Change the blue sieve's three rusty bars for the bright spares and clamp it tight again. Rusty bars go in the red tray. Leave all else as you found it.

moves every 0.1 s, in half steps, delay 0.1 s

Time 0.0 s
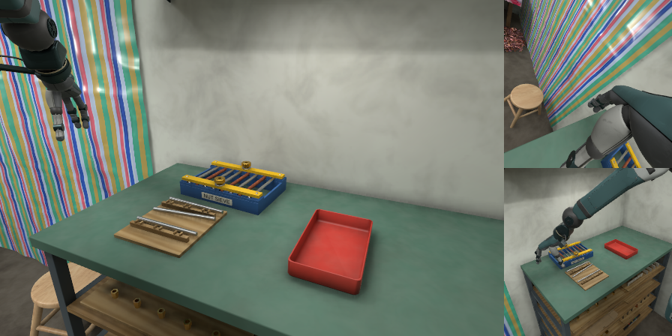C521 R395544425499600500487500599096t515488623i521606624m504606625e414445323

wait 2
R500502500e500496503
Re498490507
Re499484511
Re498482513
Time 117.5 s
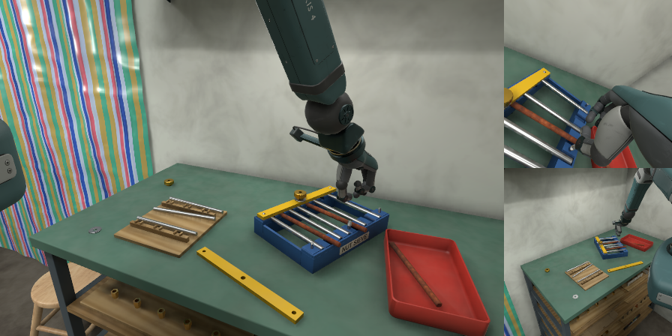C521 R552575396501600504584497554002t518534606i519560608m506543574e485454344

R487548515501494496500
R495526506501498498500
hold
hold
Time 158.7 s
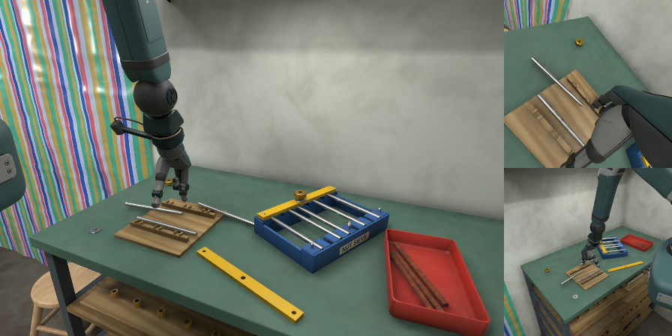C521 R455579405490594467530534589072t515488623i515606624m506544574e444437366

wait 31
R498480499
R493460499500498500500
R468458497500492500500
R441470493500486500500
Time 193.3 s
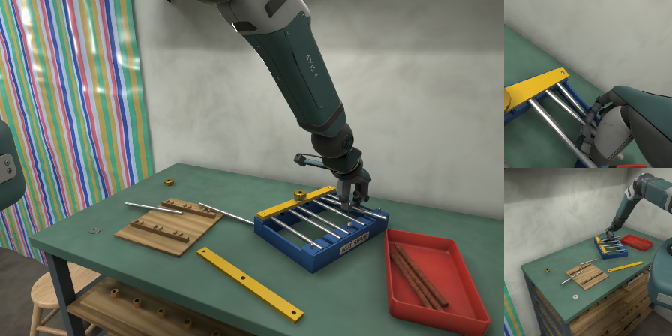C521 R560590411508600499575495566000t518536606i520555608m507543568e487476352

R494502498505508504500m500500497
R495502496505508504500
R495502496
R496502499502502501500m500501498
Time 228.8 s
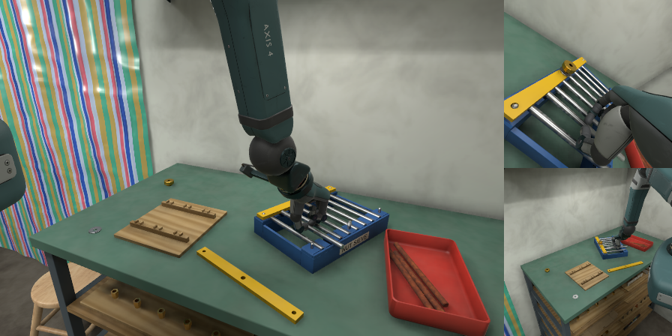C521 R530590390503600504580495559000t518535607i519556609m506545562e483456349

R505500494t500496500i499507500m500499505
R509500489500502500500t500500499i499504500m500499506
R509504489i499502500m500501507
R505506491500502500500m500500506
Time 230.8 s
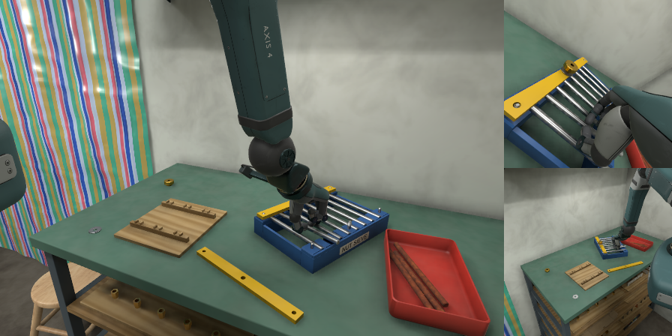C521 R529590391503600504580495560000t518535606i519555609m507544568e483456350

R490500512500496500500t501509496i502491495m500501498
R494500508
Rt501510495i501490494m500500498
hold
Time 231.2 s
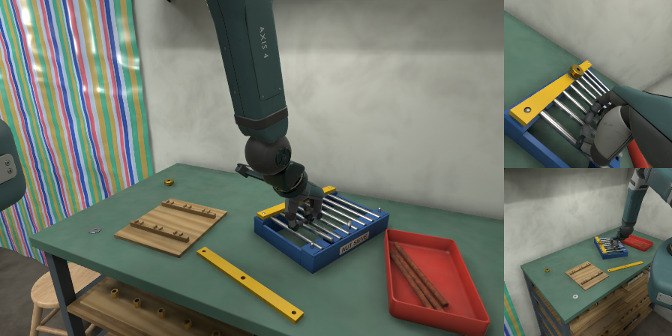C521 R527590392503600504579495561000t518536606i521555609m507545566e482456351

Rt501511494i500489493m500500498
hold
hold
hold
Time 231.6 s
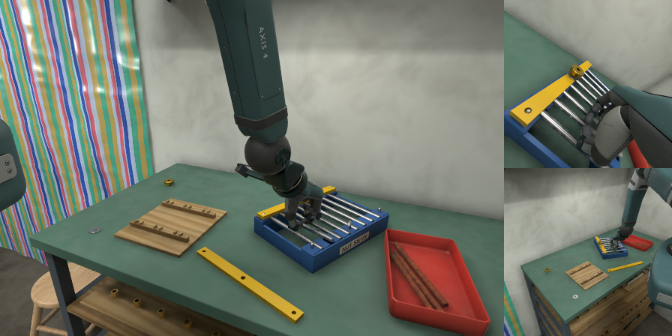C521 R527590393503600504579495561000t517536606i520555609m507545564e482456351

hold
Rt501506497i500494496
Rt501500500i500499500
R500492500t500498500i500502500
R502482501t500499500i500501500
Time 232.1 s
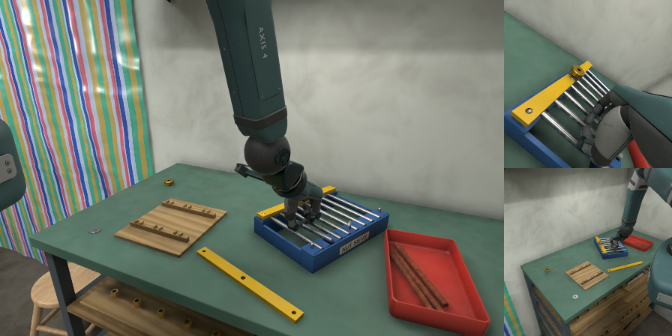C521 R527590393503600504579495562000t517535607i519555609m507545564e482456351

R506472505t500495500i500507500m500500502
R514464509t500490501i499512499m500499505
R521452515t500492500m500500506
R526442519i499506499m500500506
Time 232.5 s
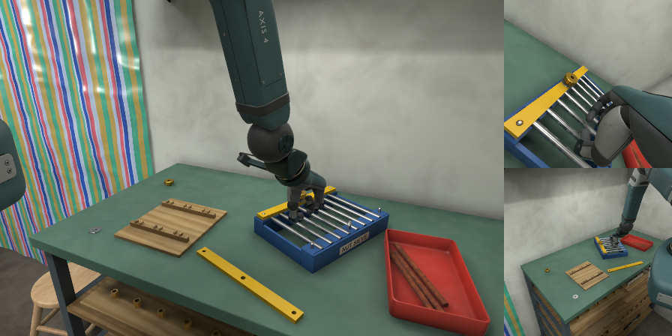C521 R529584394503600504579495562010t517528607i519564608m507544567e481452350

R526442519m500500506
R523450516i499500500
R514468511
hold
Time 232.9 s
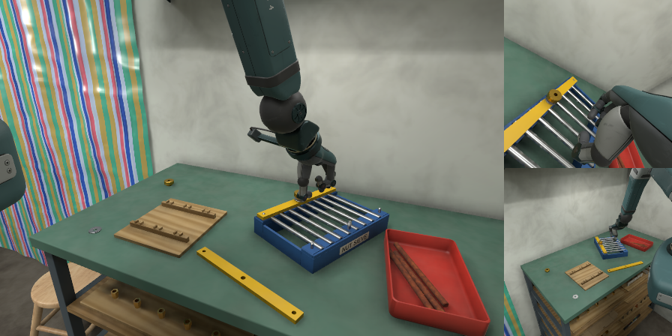C521 R534573398503600504579495562014t517526606i517568608m507544573e478446348

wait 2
Rt500500501i500501502m500500501
Rt501494509i500509511m499501512
Rt500481517i501523517m498512533
Rt499469515i504532513m499541547
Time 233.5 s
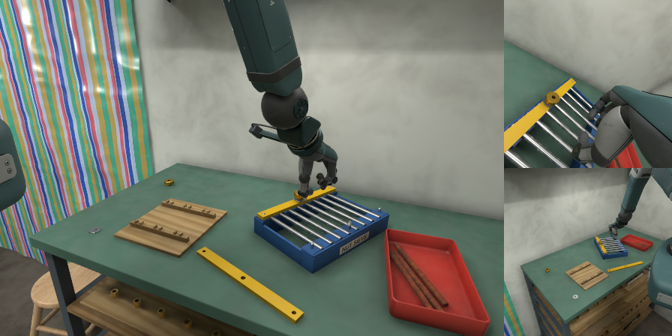C521 R534572398503600504579495562017t517525609i517570612m506543577e478445347

Rt500469508i506524506m501554539
Rt499480501i506512500m502544519
Rt498490499i504506499m501528503
Rt498497499m500514499
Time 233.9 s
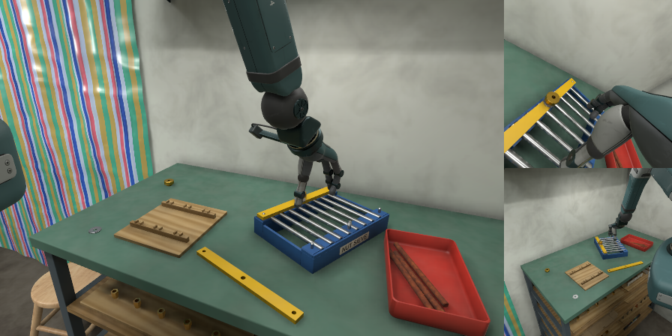C521 R534572398503600504579495562092t517491624i522602625m506593627e478445347

Rm500508499
Rt499504501i500497501m500499499
R500500518500496500500t500507501i500489501m500489499
R500500544500492497500t500504501i500497501m500497500
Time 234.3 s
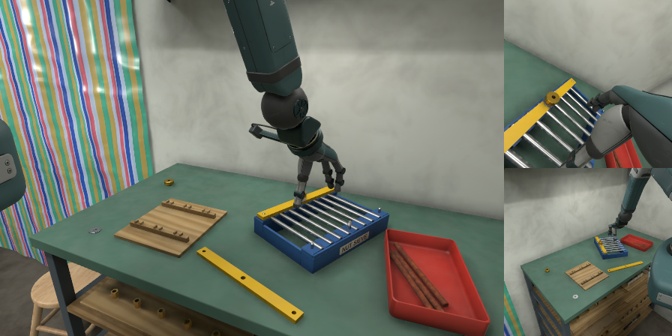C521 R534572398503600504579495562096t515489623i524605624m506605625e478445347

R500500570501488496500t500502500i500499500m500498500
R500500585499484494500t500503501i499500500m500498501
R500500585499484494500t500511502i499494501m500493500
R499500574501488496500t500505500i500496500m500496500
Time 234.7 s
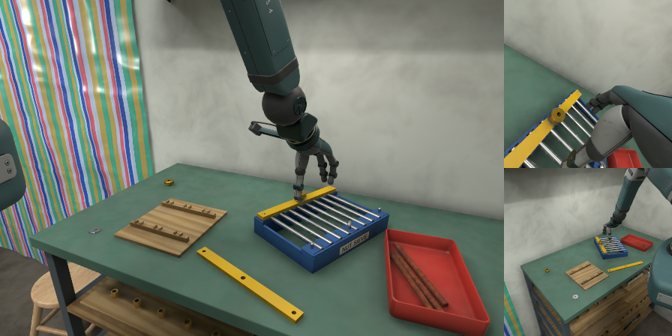C521 R534572411505600504573493568091t515494624i524600626m506599625e476449352

R497500547501492498500
R498500522501496498500t500496499i500502499m500499500
Rt500506501i500498500m500495500
Rt500501500i500501500m500499500
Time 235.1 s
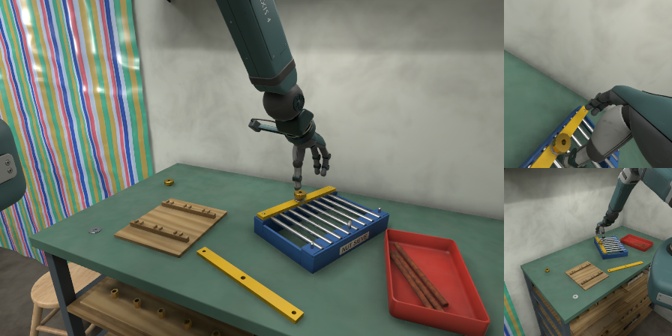C521 R534572421507600505569492572081t516499625i524596626m506595625e475453356

Rt500508501i500497501m500497500
R495512503t500497499i500499500m500503500
R491526508500498500500
R491536511
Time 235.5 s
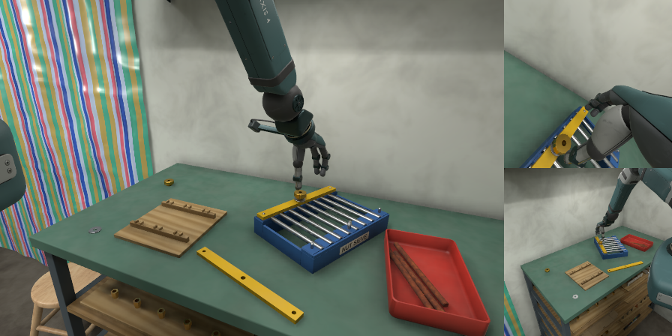C521 R534573421507600505569491572075t516504625i524595626m506592625e475454357

R495534509500498500500
R497524503t500499500
R499510502
hold
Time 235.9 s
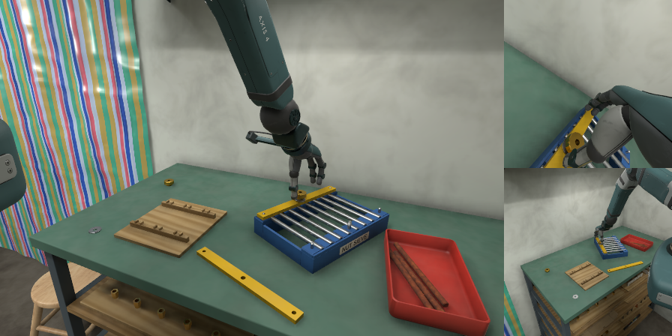C521 R533580423507600505568491573080t515499624i523594626m506595625e476459359

hold
R498500522502500501500
R498500540503500503500
R509500546
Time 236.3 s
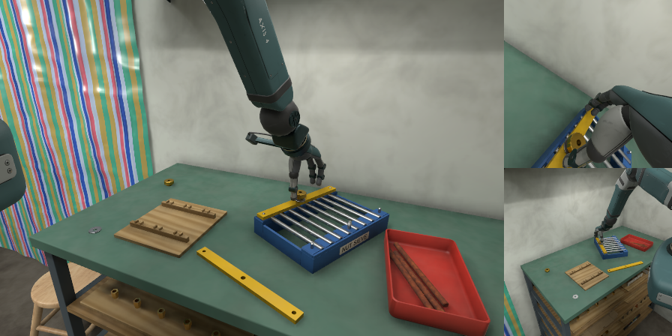C521 R533580424507600506568491573081t515499624i523594626m506595625e476460359

R526500537
R537500518498500499500t498503500
R541500498497500497500
R535500477497500495500t493504500
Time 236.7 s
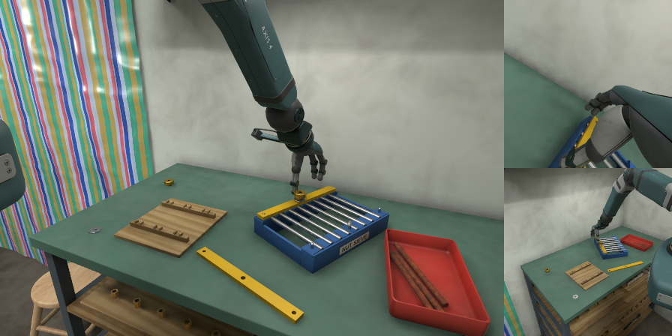C521 R536580432506600506568492573083t521496624i523594626m506595625e476465361

R519500461t490501500
R493502458497498497500t489496500
R472502464t492493499
R458502481500498500500t496491499
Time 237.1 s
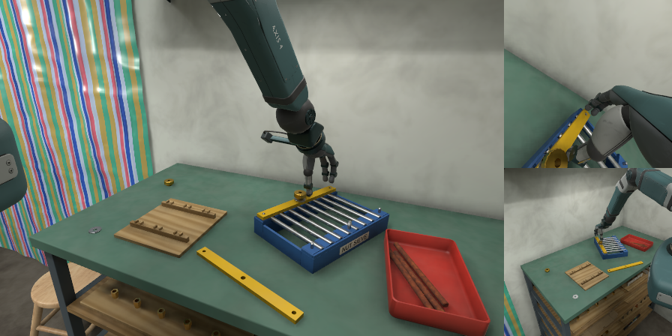C521 R541580425508600504568491573074t511505625i523594626m506595625e478463358

R456502500503500503500t501492499
R468502520503500505500t504495500
R481500536t506498500
R503500541t506501500
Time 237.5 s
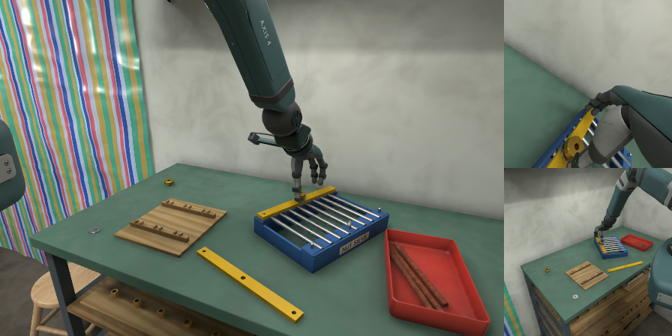C521 R534580425507600505568491573085t509495623i523594626m506595625e476461360

R523500535502500501500t506505501
R538500516501502498500t503507501
R543500499498500496500t499507501
R535500477495500496500t495507501
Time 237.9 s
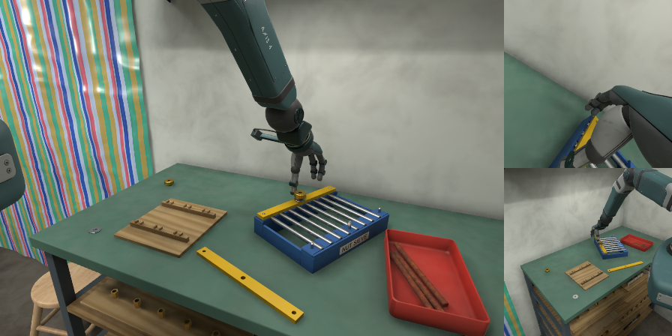C521 R536580432506600506568492573086t521494624i523594626m506595625e476465361

R521502463495500496500
R495504456
R472504461t490493499
R454504477500498500500t494489499
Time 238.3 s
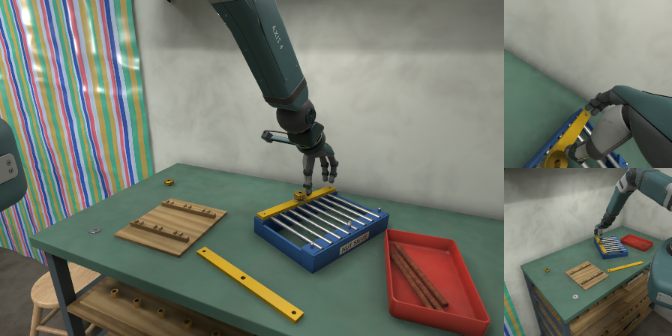C521 R541580426508600504568492573071t516509625i523594626m506595625e478464359

R451502491502498501500t499488499
R464500499t504491499
Rt505496500
Rt504501500
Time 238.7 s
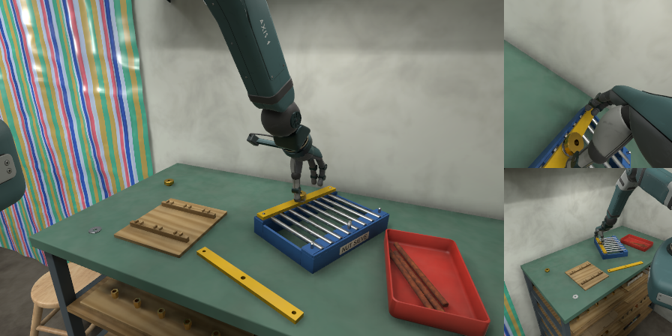C521 R533580423508600505567491573082t511497624i523594626m506595625e476460359

R501500498
R500500503
R499500520502500501500
R498502537502500504500
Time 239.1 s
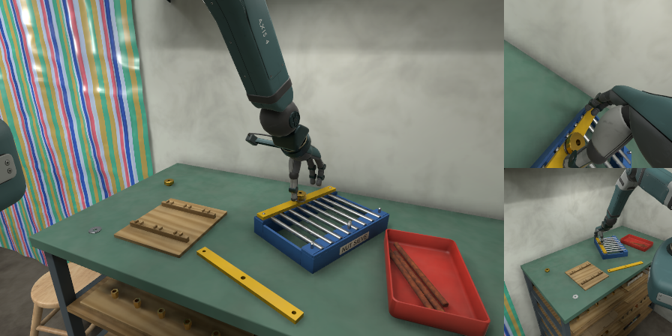C521 R533580423507600505567491573081t514498624i523594626m506595625e476460359

R508502543
R523500538t501503501
R539498519t499505501
R545500499498502496500
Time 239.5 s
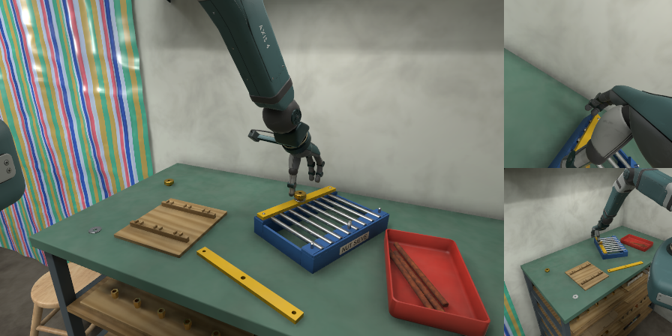C521 R535580432505600506567492573084t519495624i523594626m506595625e476465361

R544500474497500495500t493505501
R536502457495500493500t491502501
R502502447t490498500
R469500453t496497499
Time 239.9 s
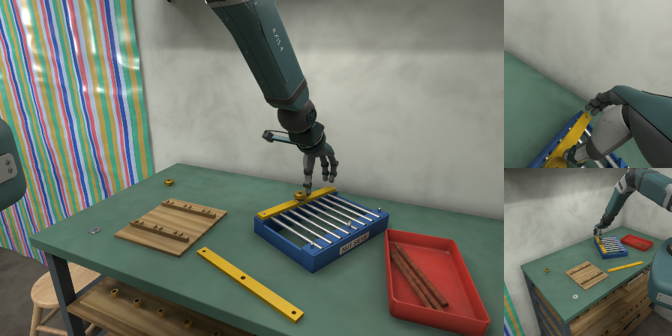C521 R543581427508600504568492573077t516502625i523594626m506595625e479466359

R448500478502498501500t500498499
R445500504503498503500t502498499
R464500512502500504500
R486500507
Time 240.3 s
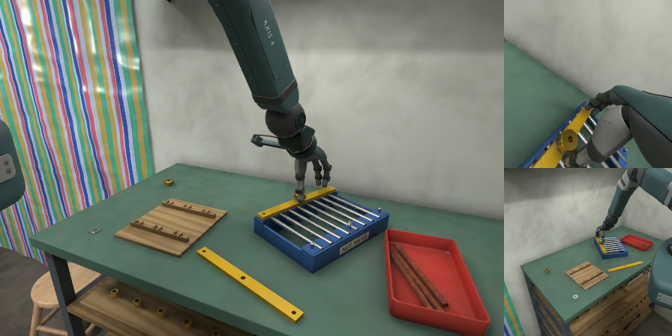C521 R535581422508600505567491573080t514500624i523594626m506595625e477460358

hold
R499500502500500500500
R497500500498498499500t500507500i500496500m500494500
R494500498494488492500t500513500i500490500m500488500
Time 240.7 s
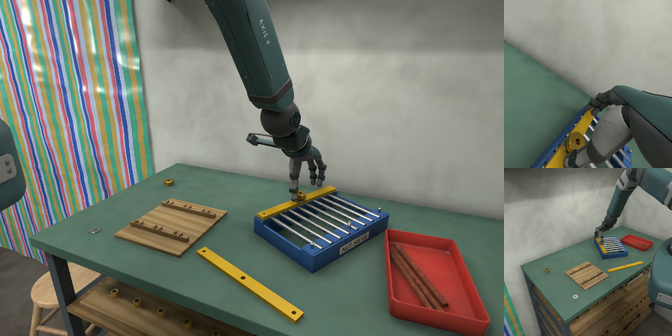C521 R533581423507600505568492573080t515499624i523594626m506595625e476460359

R493502496487478487500t500513500i500490500m500488500
R491502495486474483500t500499500i500490500m500488500
R491502495484472482500i500490500m500495500
R489504494484472482500i500495500m500495500
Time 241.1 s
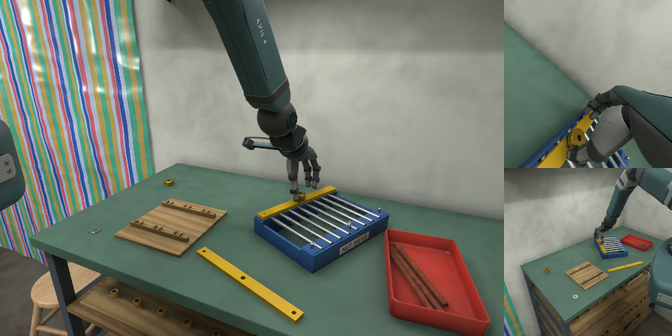C521 R532581422514599499557492582060t515508624i523584626m506582625e475459359

R487504494483472483500i500495500m500496500
R487504494484472484500t500506500i500499499m500497499
R488504493486472483500t501519499i500493498m500493498
R488504493484472482500t500511500i500498500m500499500
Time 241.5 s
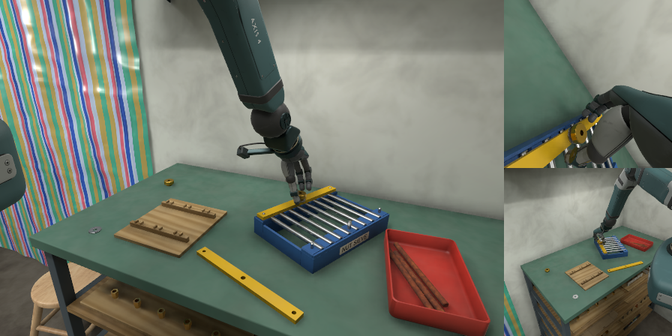C521 R530581421527596492539496592057t515504624i523577626m506576625e474458360

R489502494486474483500t500503500i500497500m500498500
R493500496490484490500t500511499i500491500m500491499
Rt500504500i500496500m500496500
R500500500t500504500i500496500m500496501
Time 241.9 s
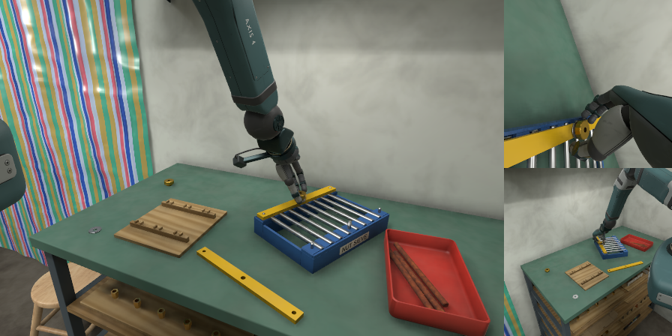C521 R528582419539591490522501597040t515516624i523571625m506572625e473457361

R502500501500500500500t500503500i500497500m500497501
R500500500
Rt500504500i500496500m500495500
Rt500504500i500496500m500495500
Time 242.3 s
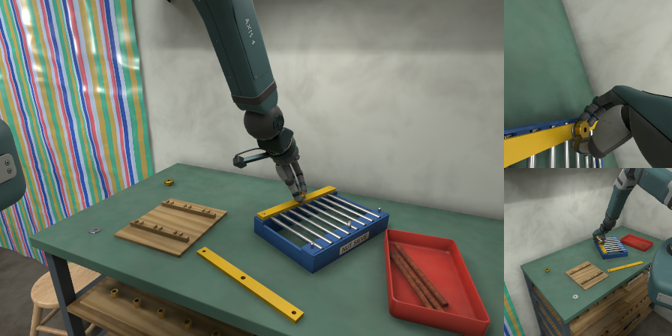C521 R528582419540591489522502598028t515523624i524566625m506566625e473457361

Rt500504500i500501500m501500500
Rt501511498i499495499m500495498
Rt502524492i498489496m500489494
Rt503534487i498482494m499483492
R502500501500504503500
R504498501506522518500t503533487i498482494m499482492
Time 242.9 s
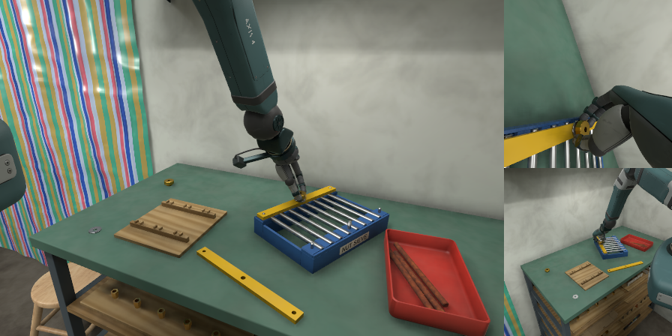C521 R528582419540591489522502598022t516527624i523564625m506564625e473457361

R508498499513544534500t502530488i497485495m499483493
R511498499518556541500t503531488
R511498496521560541500t503533486m499482492
R509498495525562536500i497485494
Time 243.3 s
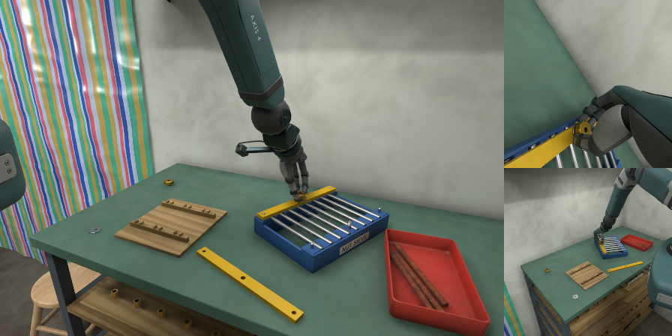C521 R528582419518598489545501589020t516528624i524562625m506564625e474458360

R509500492527562533500
R508500491531562528500
R506502489535562526500
R505502488539562525500
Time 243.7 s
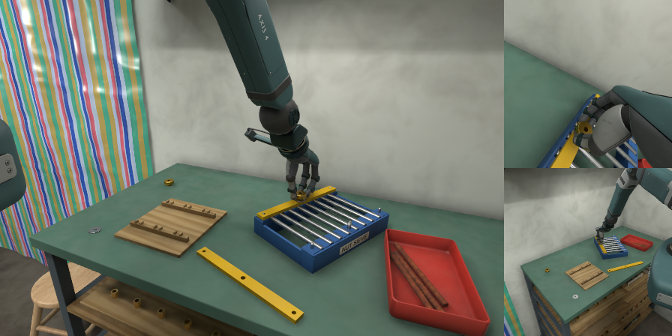C521 R529582419493600506578501562020t516528624i524561625m505564625e476458358

R503502487540556520500
R502502488527536512500
R502502491511516506500
hold
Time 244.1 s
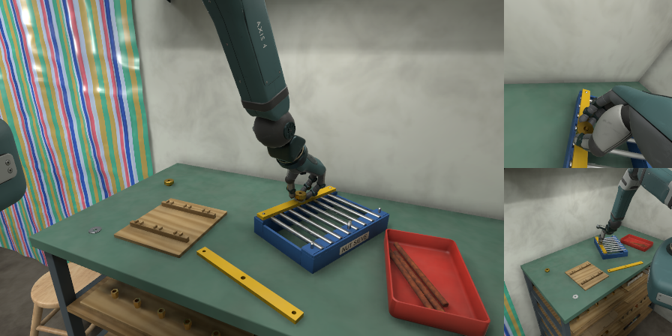C521 R529582419488593534595501532020t515528624i524561625m505565625e477458357

hold
Rt503525491i498490496m500485494
R499500494497498500500t501509498i499496499m500495498
R501500498481476492500t500499500i500501500m500501500
R500498503464452483500t500497500i500503500m500503500
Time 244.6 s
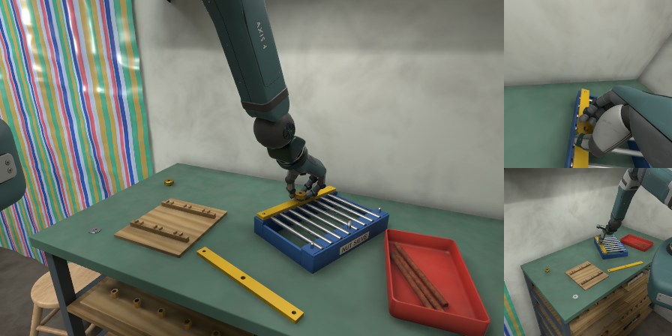C521 R529582419487593534595502531021t515528624i524562625m506565625e477458357

R499498504457438477500t499496499i500504499m500505500
R498498506458434473500t499493500i500510500m500509500
R495500506464432468500i500511500m500506500
R492500506468430463500t500497501i500507501
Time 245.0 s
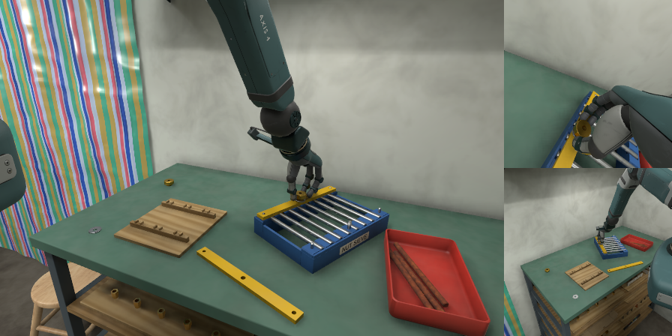C521 R529582419494600504576502564031t515523624i524568625m506571625e476458358

R488502505473432460500i500502500
R489502504476438460500t501506500i500496500m501496500
R492502501486460473500t501507500i500495500
Rm500496500
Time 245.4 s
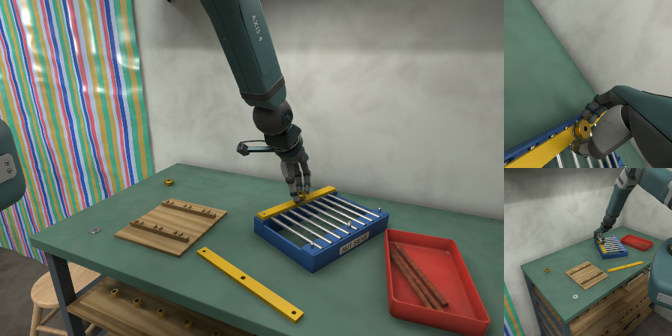C521 R529582419524596488539502592038t515520624i524574625m506573625e474458360

R500500500t500504500i500496500m500495500
Rt500504500i500496500
Rt500499500i500496500m500495500
Ri500496500m500495500
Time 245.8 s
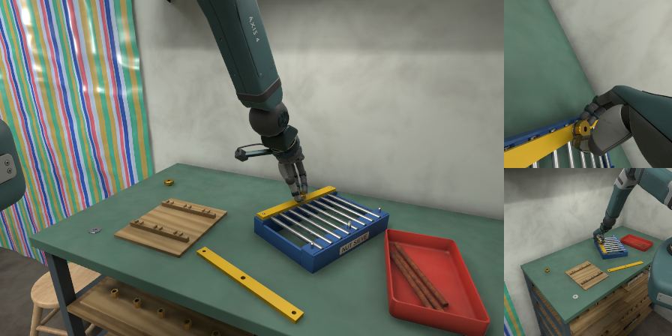C521 R529582419530595488532502595026t515526625i524567625m506567625e474457360

Ri500496500m500498500
Ri500495500m500501500
Ri500495500
Rt501514497i499495499m500493498
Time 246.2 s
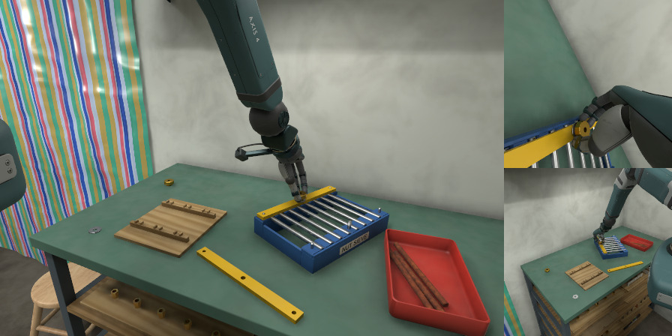C521 R529582419530595488532502595026t515524625i524564625m506565625e474458360

Rt502525492i498490496m499487495
R501500498500504503500t503532488i497486494m499484493
R504498498507522516500t502525492i498488495m499488495
R507498498514544530500m500487495
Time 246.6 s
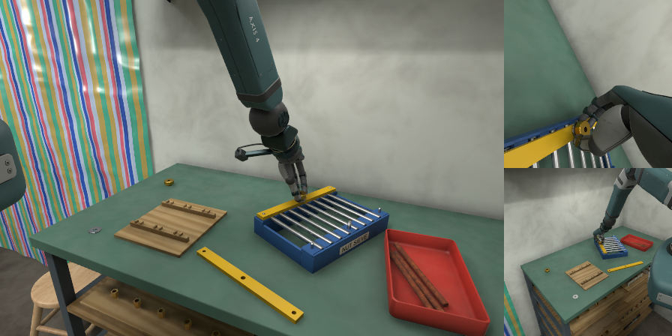C521 R528582419529595488533502594021t515527624i524563625m506564625e474458360

R510498498520556535500t504528490i498486495m500486494
R509498495525560536500t506532488i497485495m499484493
R508498494529562531500t509535486i496484494m499482492
R506498492531562528500
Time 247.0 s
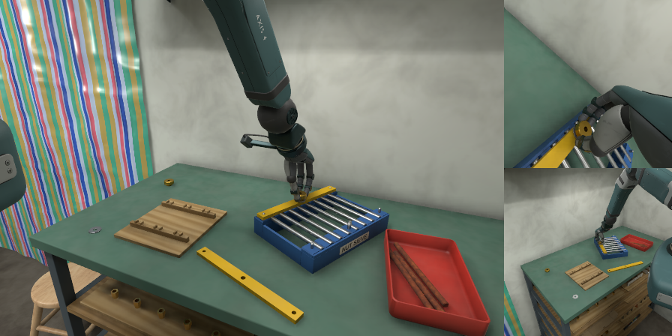C521 R529582419503600495563502577020t511527624i525561625m507564625e475458359

R506500489534560525500t511535486i497485494m499482492
R505500488533556522500t513535486
R502500491523536513500
R500500497511516506500t516534486i496483493
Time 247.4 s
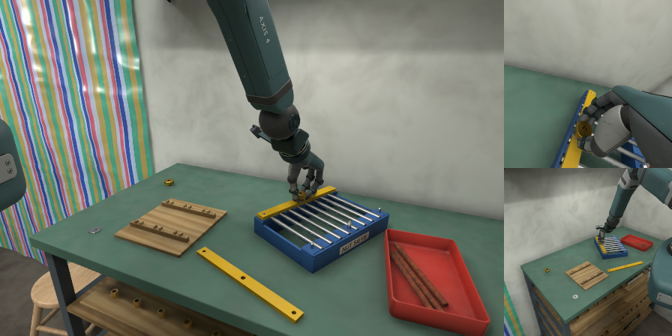C521 R529582419488597520589502545019t507529623i525562625m506564625e477458357

hold
R500500500
Rt514526491i497486495m500486494
Rt505509498i499495498m500495498
R500496500t499499500i500501500m500501500
R498474499498498499500t499497500i500503500m500503500
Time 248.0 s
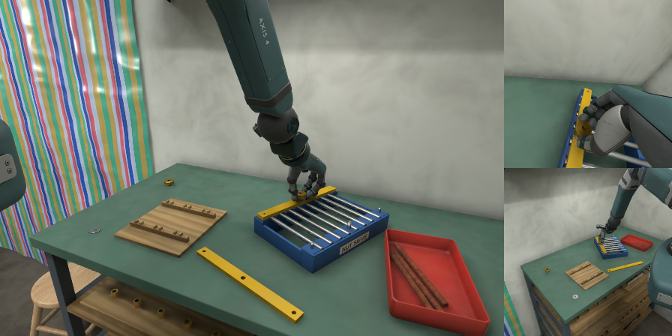C521 R529582418487596526592502539021t508528623i525563625m506564625e477458357

R492452494496496499500t500496500i500505500m500504500
R476452475489490501500t504489500i500512500m500512500
R458470457479482503500t506495501i500507500m500506500
R448488449473476504500t506486501i499515500m501515500
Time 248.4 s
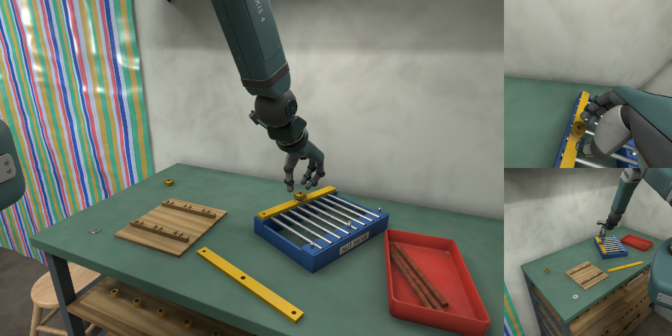C521 R526574415486597520590505543037t509521624i525572625m506573625e475451355

R445498447472474505500t504478501i499523500m501522500
R444504446474474507500t503470499i499528500m500531500
R445504447474474507500
R445504447475472508500i500510498m500512499
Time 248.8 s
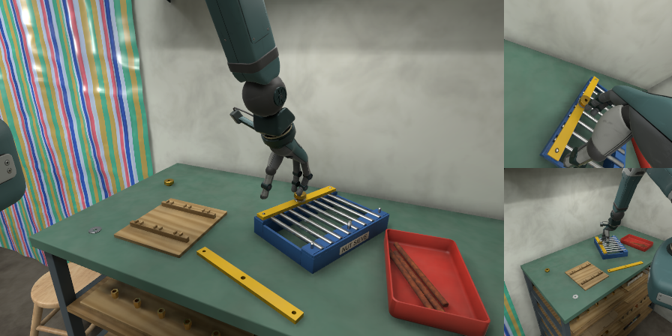C521 R515574403481598498581517557090t514495625i524599626m506600626e472443352

R445504447475472508500i500504499
R447504448478474508500
R452504455481476508500
R470502473488484505500
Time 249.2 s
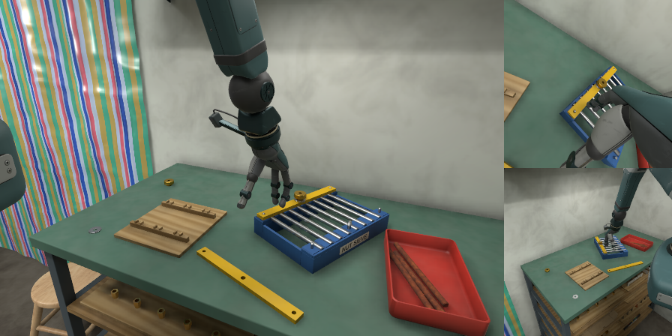C521 R504574391478595479567531567096t515488623i524604625m506606625e469438351

hold
hold
R500502500
hold
